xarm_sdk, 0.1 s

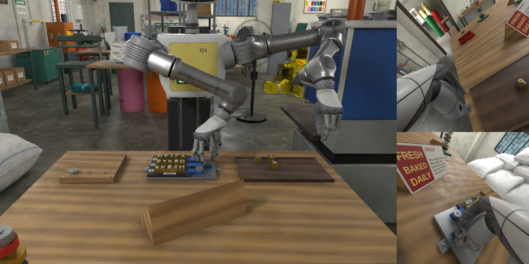R 562 -11 42, 4 0 -100, 31 -95 1, 18, tips 15 31 135, 26 65 135, 7 66 135, -11 46 60. L 605 372 132, 0 0 -100, -100 9 0, 14, tips 15 -29 134, 16 -73 136, 7 -47 80, -11 -43 71. Base. Camera 1478 -184 478, -93 14 -34, 15 99 0
right.set_servo_cartesian([561.6, -10.7, 41.9, 179.6, -2.1, 18.2])
right.set_gripper_position(147)
right.move_thumb(15.3, 31.2, 134.5)
right.move_index(26.2, 65.0, 135.4)
right.move_middle(7.3, 65.7, 135.0)
right.move_ring(-10.7, 46.4, 60.0)
left.set_servo_cartesian([604.5, 372.3, 132.3, -179.7, -0.2, -95.2])
left.set_gripper_position(115)
left.move_thumb(15.1, -29.4, 134.2)
left.move_index(16.2, -72.6, 135.9)
left.move_middle(7.0, -46.6, 80.1)
left.move_ring(-10.5, -43.5, 71.4)
base.move(0.0, 0.0, 0.0)

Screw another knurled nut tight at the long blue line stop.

right.set_servo_cartesian([562.6, -9.8, 41.0, 179.5, -2.1, -11.8])
right.set_gripper_position(21)
right.move_thumb(12.6, 49.7, 129.2)
right.move_index(24.2, 59.2, 133.4)
right.move_middle(6.9, 59.7, 132.7)
right.move_ring(-10.6, 45.6, 60.6)
left.set_servo_cartesian([604.2, 372.4, 131.6, -179.8, -0.2, -95.2])
left.move_thumb(14.9, -29.5, 134.2)
left.move_index(16.0, -72.4, 135.9)
left.move_middle(6.9, -46.6, 80.2)
left.move_ring(-10.5, -43.5, 71.5)
base.move(0.0, 0.1, 0.0)
